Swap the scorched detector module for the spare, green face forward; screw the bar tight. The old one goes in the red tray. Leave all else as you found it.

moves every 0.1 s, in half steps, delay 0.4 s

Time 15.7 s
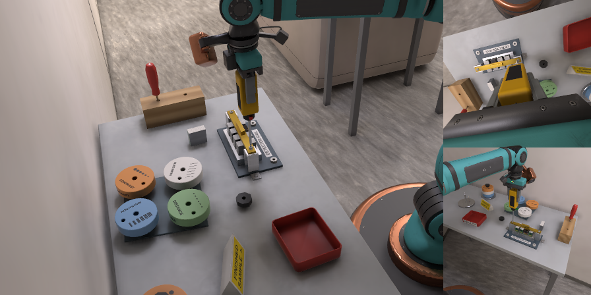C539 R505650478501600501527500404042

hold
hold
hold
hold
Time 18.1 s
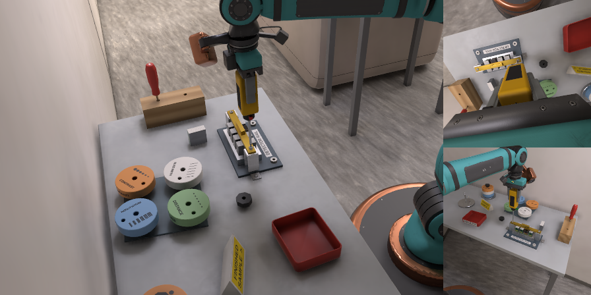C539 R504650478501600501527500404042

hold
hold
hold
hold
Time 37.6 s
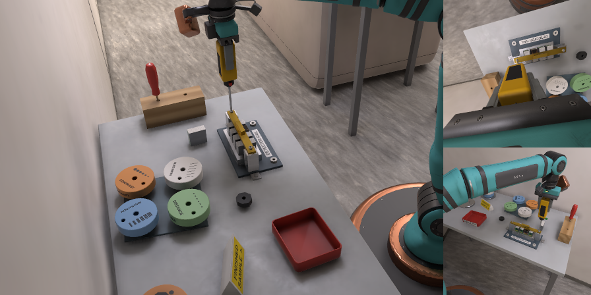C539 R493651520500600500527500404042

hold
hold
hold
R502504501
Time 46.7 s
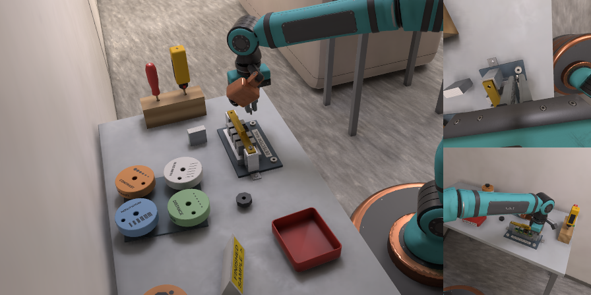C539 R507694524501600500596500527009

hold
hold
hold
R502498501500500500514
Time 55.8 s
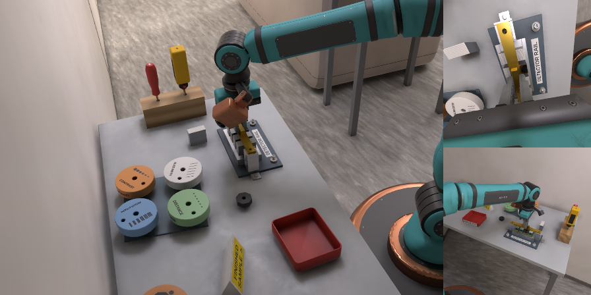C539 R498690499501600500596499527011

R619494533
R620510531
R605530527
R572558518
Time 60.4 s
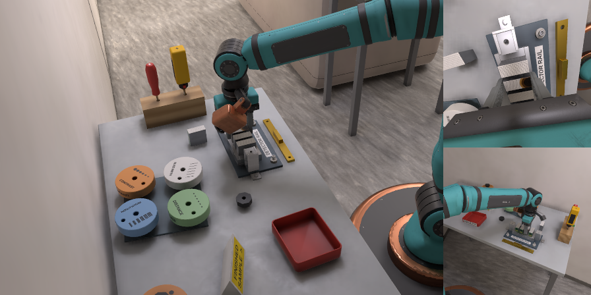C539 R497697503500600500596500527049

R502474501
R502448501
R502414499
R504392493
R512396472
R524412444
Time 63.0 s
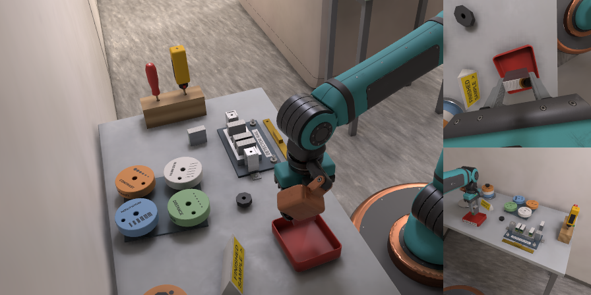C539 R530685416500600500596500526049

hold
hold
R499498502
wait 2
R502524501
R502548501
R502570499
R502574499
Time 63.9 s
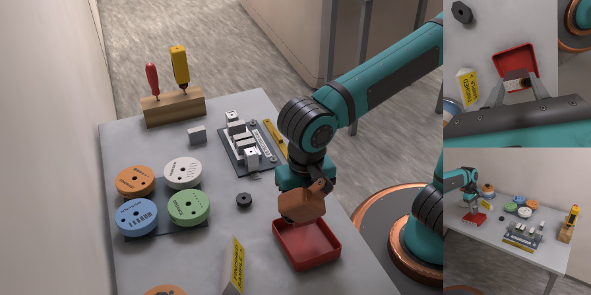C539 R530685416500600500596500526049

R502562499
R502546501
hold
R502512501500500500517
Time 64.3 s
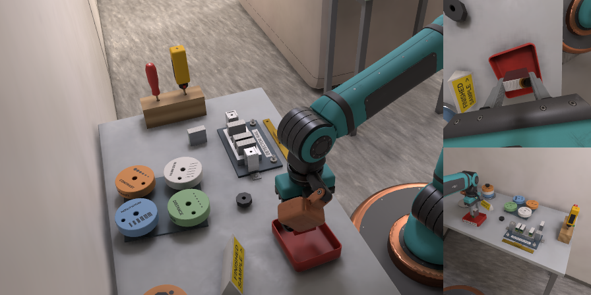C539 R530693415500600500596500526049

hold
hold
hold
hold
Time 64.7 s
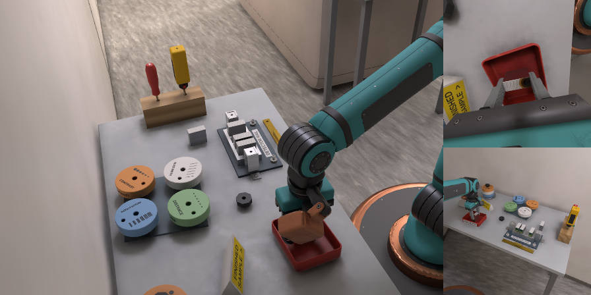C539 R530700415500600500596500526049

hold
R502472501
R501446504
R494418515
R481406532
R457418567
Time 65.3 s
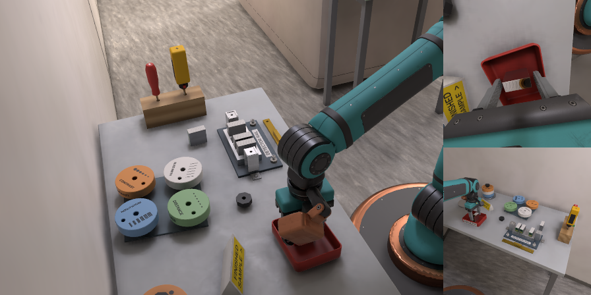C539 R530700415501600500596500526066

R433438602
R415458631500498500500
R406468645
R402472652502496501500
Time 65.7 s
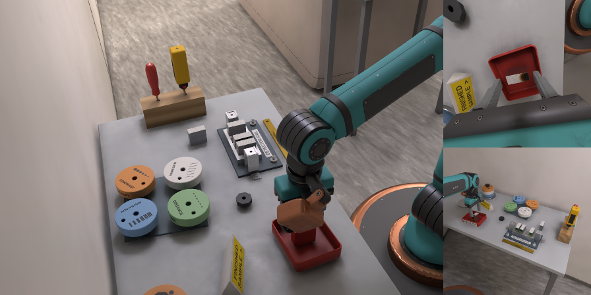C539 R528689418500600500596500526066

R401476656
R400484658
R399490657502498501503
R398500656
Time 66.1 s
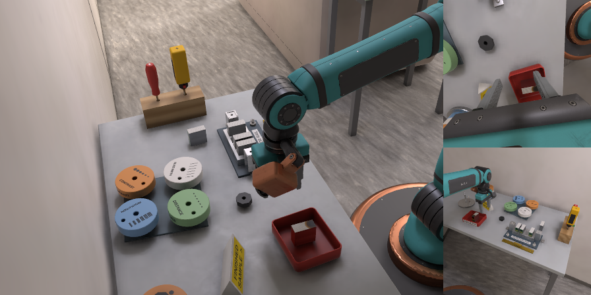C539 R517682434501600499596500527066

R400506657501496502500
R400516657
R401522657
R400526656502498501500
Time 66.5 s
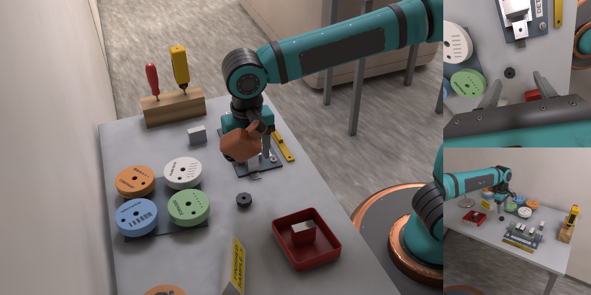C539 R502680457501600499596499528069

R402530655
R408534642502498501500
R422540623
R444546588504498501500
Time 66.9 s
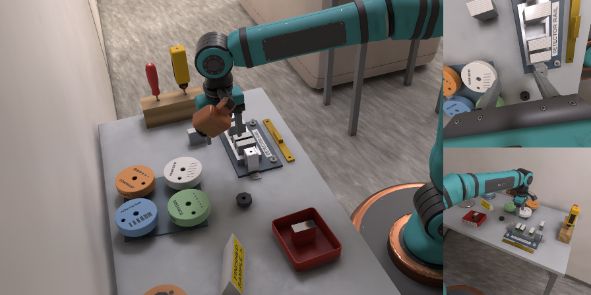C539 R484682484500600499595500530069

R467548555
R486536525
hold
hold
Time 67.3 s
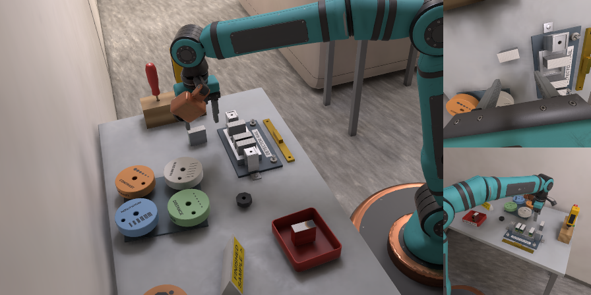C539 R471686504501600499595500530069

hold
hold
hold
hold
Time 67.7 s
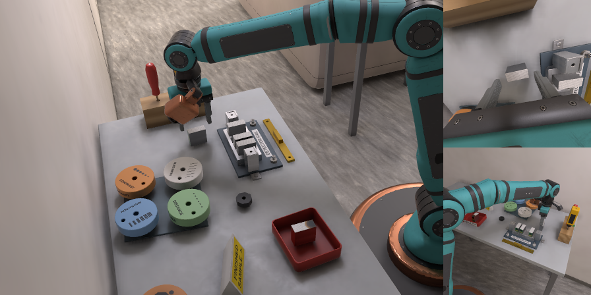C539 R467693510500600500595500531069

hold
hold
R503496499
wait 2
R504506501
R504518501497498501500
R506528502
R504532501
R504532501500500500500
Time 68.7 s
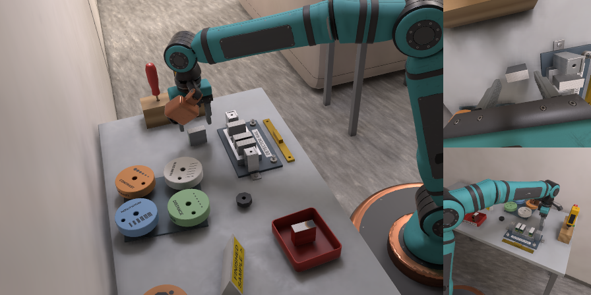C539 R467693510500600501595500531069

R503528499
R503520499
hold
hold
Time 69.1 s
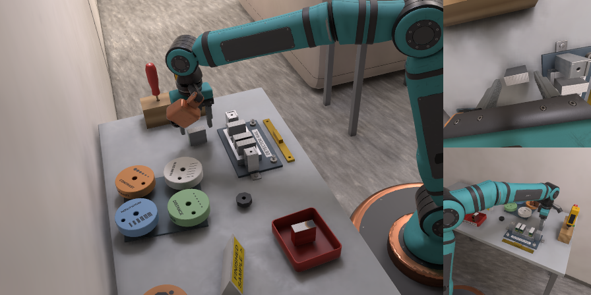C539 R467698511500600500595500532069

hold
hold
R502498501500500500470
hold
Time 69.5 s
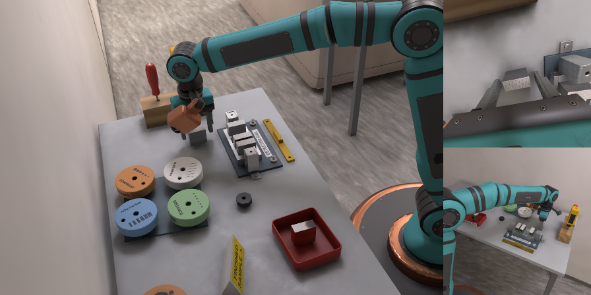C539 R467701511500600500595500532069

hold
hold
hold
hold
R503472499
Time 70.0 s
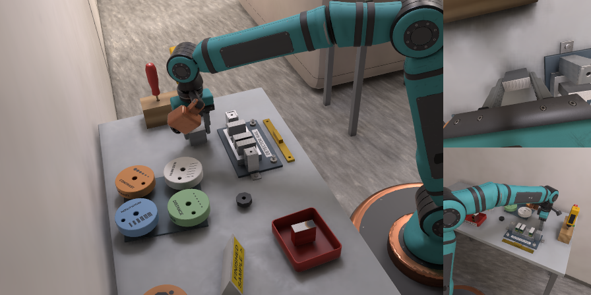C539 R467701511500600500595500532049

R504446499
R507410498499502502500
R514388496499512502500
R518396495501540504500
R523416493501574504500
R529442491502600507500
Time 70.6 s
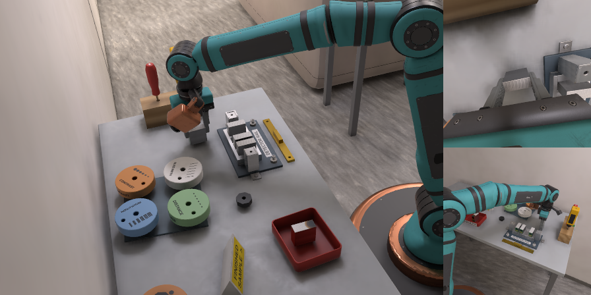C539 R467697511500600500595500532049

R532456491501616508500
R538462491502622508500
R541466490501624510500
R541472489502624508500
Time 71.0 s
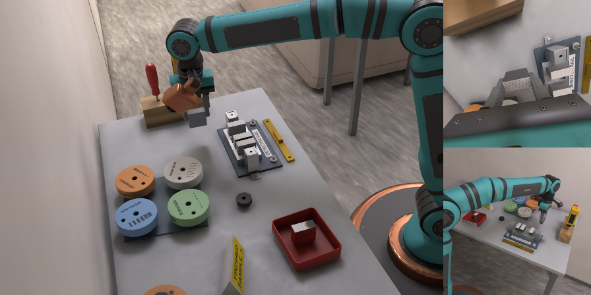C539 R470683510498600500600502509049

R542476490503626510500
R543480490502626509500
R546482488502626510500
R547486489502626508500
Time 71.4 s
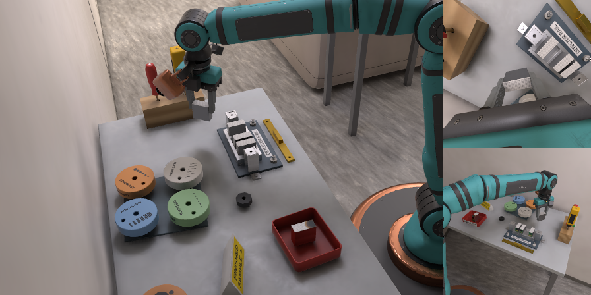C539 R475677509495600503584506447049

R546490488503626508500
R547494487502626509500
R548498489502626508500
R549500488502626510500
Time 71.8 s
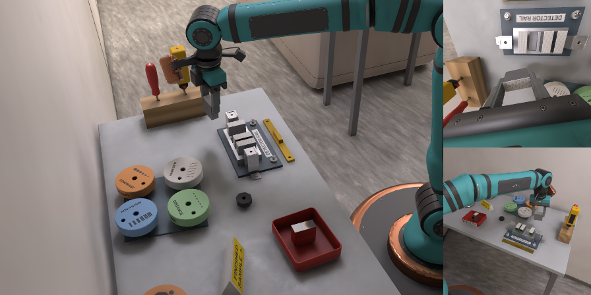C539 R480675507494600507540509409049

R551504487501626508500
R547508485502624508500
R546514486501620507500
R540522488501600506500
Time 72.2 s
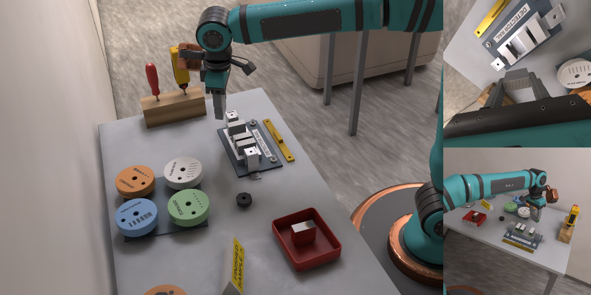C539 R487674505496599511474510404049

R532532492502576505500
R521548495501546503500
R513560497
R508564499500510500500
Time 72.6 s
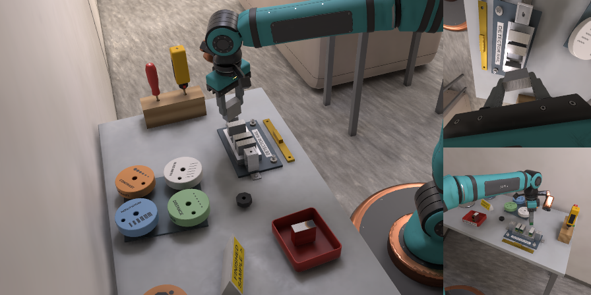C539 R495676503500599513415507448049

R504558499
R504538499
hold
hold
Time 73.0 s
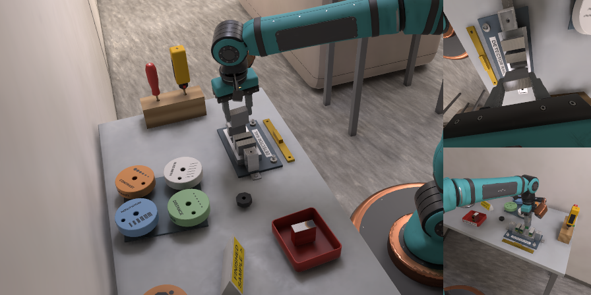C539 R498683502502599514404506471049

hold
R502498500
hold
hold
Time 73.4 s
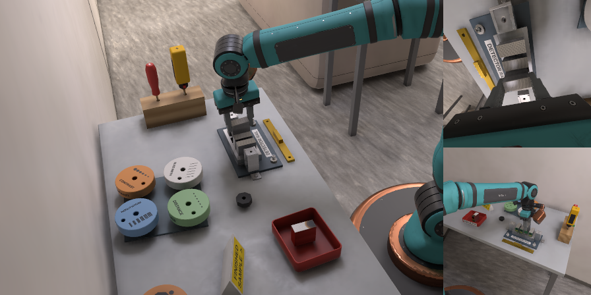C539 R498691502502599513404506473049

hold
R502498500
R500502500
R500508500500502500500
R500510500
R500512500
R500508498
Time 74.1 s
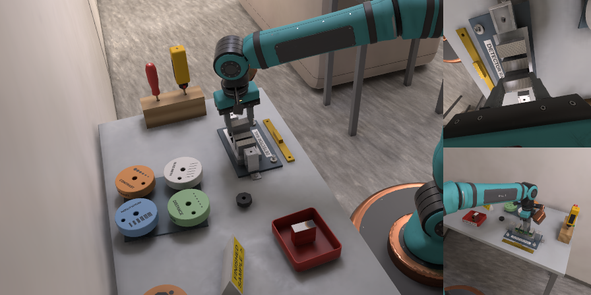C539 R498691502502599513404506473049

R500504496
R501500494498500502500
R499498492
R501500494492500503500
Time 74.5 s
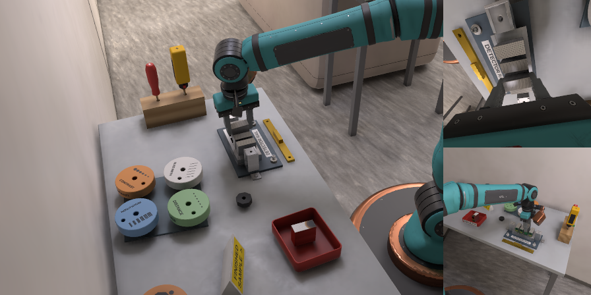C539 R498693502503599513404506473049

R500502498486500502500
R504502503481500503500
R503504505479500505500
R503506505483500505500
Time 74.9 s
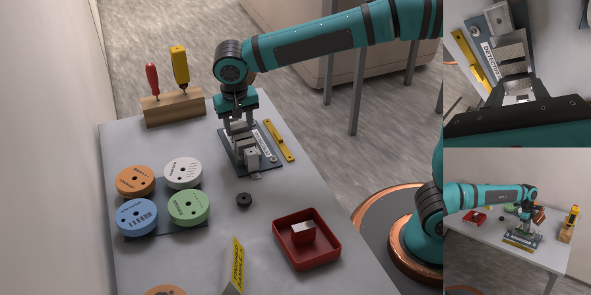C539 R497694502502599513404505473049

R503508503
R503510503
R504510501
R504510501
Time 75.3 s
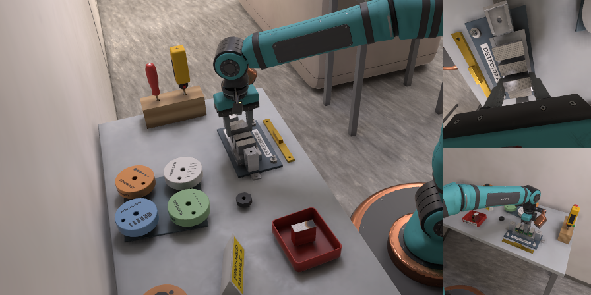C539 R497695502500600503404501473049

hold
R502502499
hold
hold
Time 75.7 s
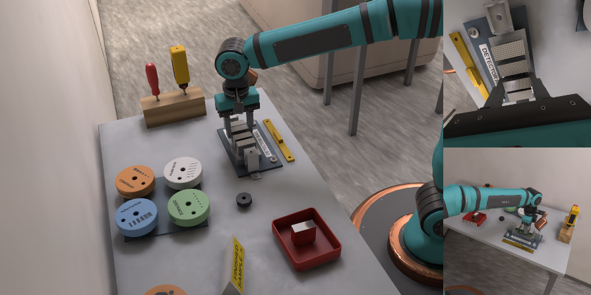C539 R498697502499600499404499473049

hold
R502498501500500500515
hold
hold
R502498499
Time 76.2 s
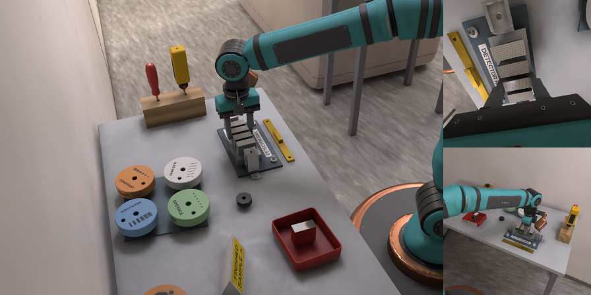C539 R498698502499600500404499473049

R502498499
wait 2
R502482501
R502458501
R510436501
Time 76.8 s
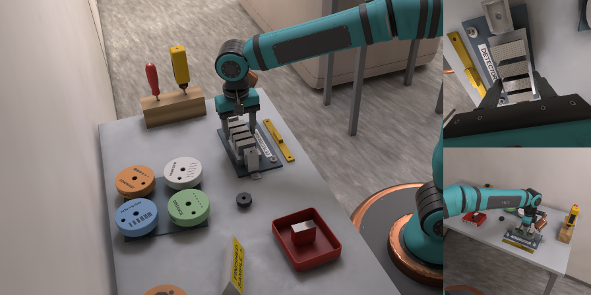C539 R498698502500600500404500473064

R522428502500500500464
R554440507
R592460513
R624484516
R636504518
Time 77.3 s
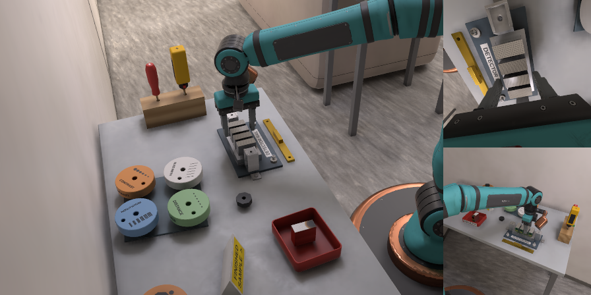C539 R498694503500600500404499473064

R617536514501500498500
R580568510
R544586506
R520584504
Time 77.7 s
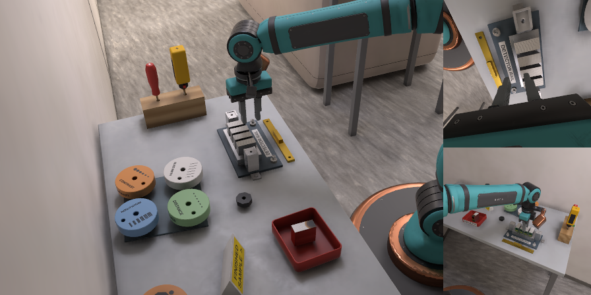C539 R511686505499600500404499473028

R510570503
R506554502
R504536499
hold
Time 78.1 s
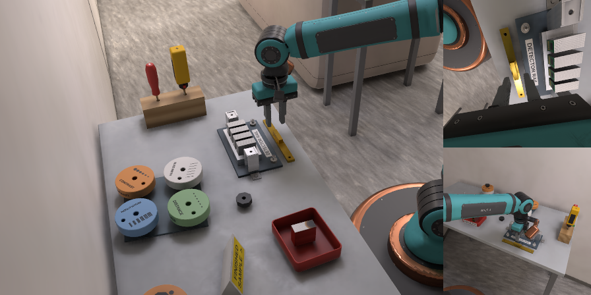C539 R524696506500600500404500473028

hold
hold
R502498501500500500472
hold
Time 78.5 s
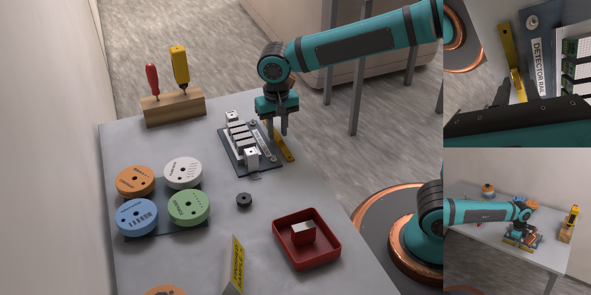C539 R524705506500600500404500473028

hold
hold
hold
hold
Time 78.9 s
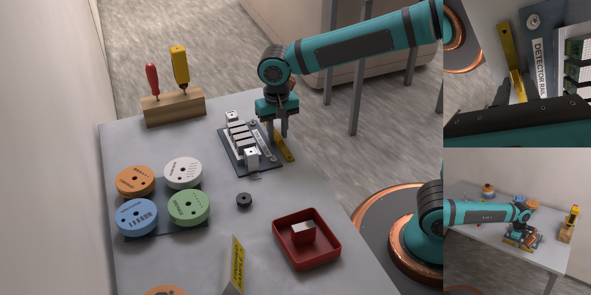C539 R524706506500600500404500473020

R502476499
R502452499
R501416498
R496394499
R477394493501500496500
R452412484503500488500
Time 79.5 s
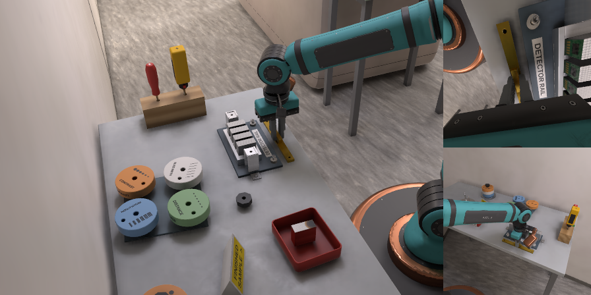C539 R524705506501600500404500473011

R418444475503500480500
R391470465505500474500
R385488466504500472500
R397498466503500476500
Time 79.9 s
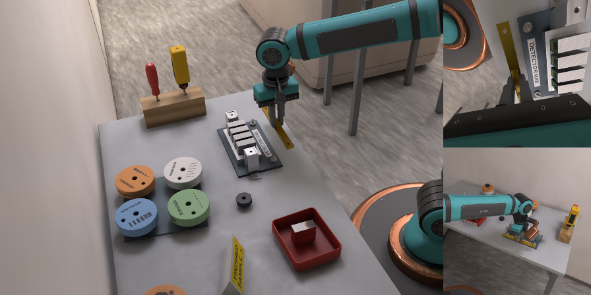C539 R523692506501600500404501473011

R428508477503500482500
R457516485
R481514492
R493508496
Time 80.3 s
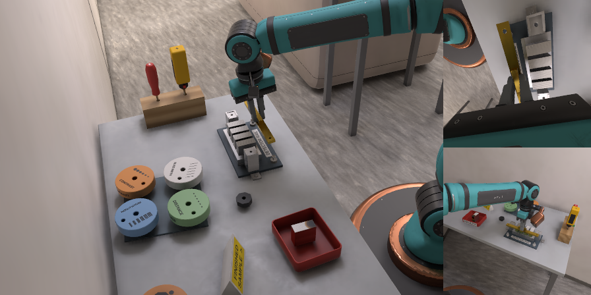C539 R509685502513599503405513473011

hold
hold
hold
hold
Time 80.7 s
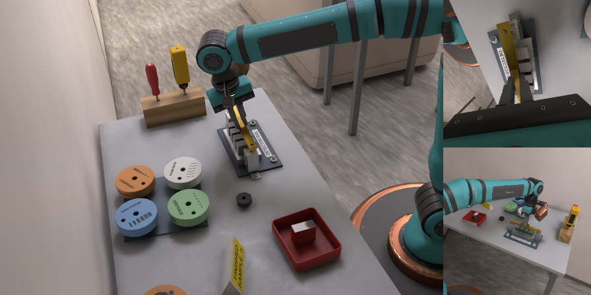C539 R499687499520598504406521473011

R502502501
R500506500
R499506504
R500504506
R501502504502500501500
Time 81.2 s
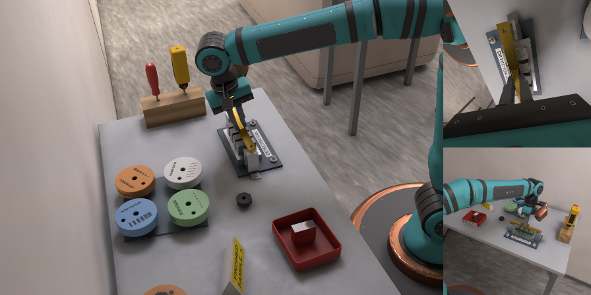C539 R499688499520598504406521473011

R501502503504500501500
R500502500503500505500
R498500499500500508500
R500500500497500518500
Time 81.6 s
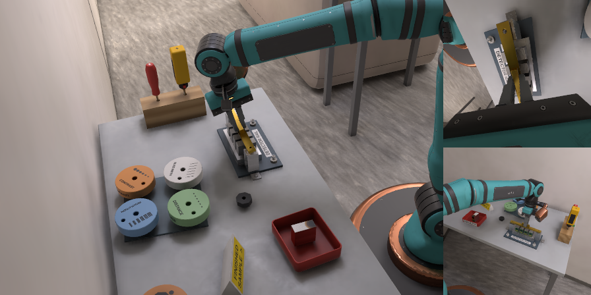C539 R498689499520598504406521473011

R502500501494500527500
R502500501493500531500
R504500501494500529500
R504500501496500520500
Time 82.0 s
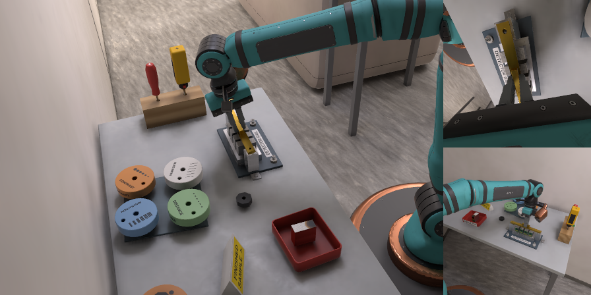C539 R498690499519598505406519474011

hold
hold
hold
hold
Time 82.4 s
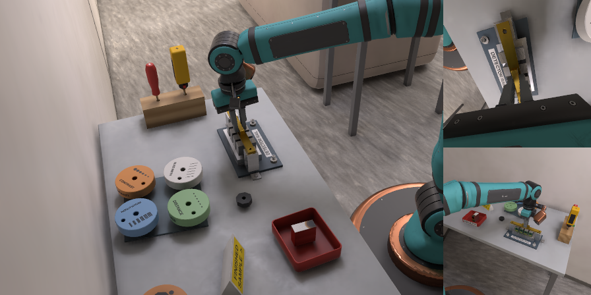C539 R498690499505600501404505473011

R502496499500500500500
hold
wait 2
R502498501500500500513
hold
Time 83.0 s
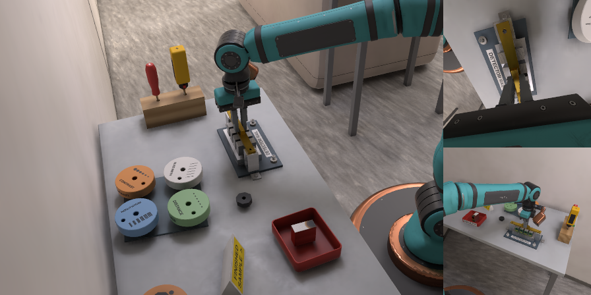C539 R498690499501600500404500473011

hold
hold
R504496499
hold
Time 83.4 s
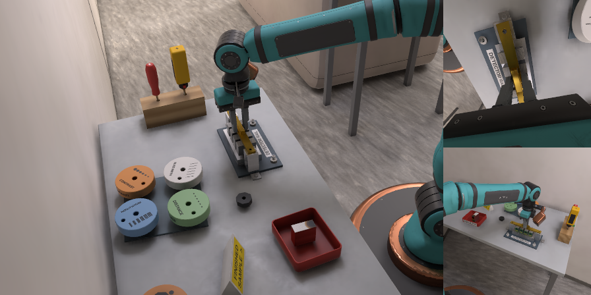C539 R498690499501600500404501473024

hold
R505484497499500502500
R510470493
R532466474
R559472454
R586484431
R605496416
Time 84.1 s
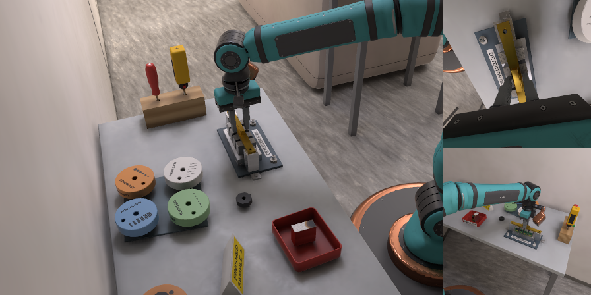C539 R498690499501600500404501473024

R599518422
R578544437500500500500
R549568460
R527580478
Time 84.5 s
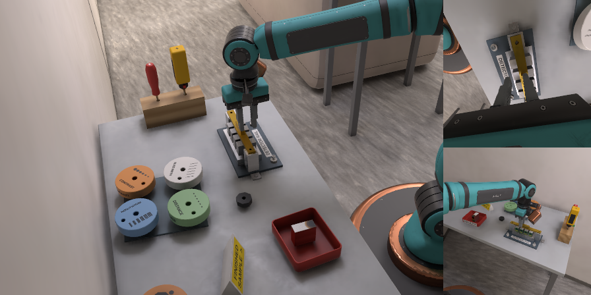C539 R505686493500600500404500473024

R513574491
R507560498
R504538501
R504518501500500500476
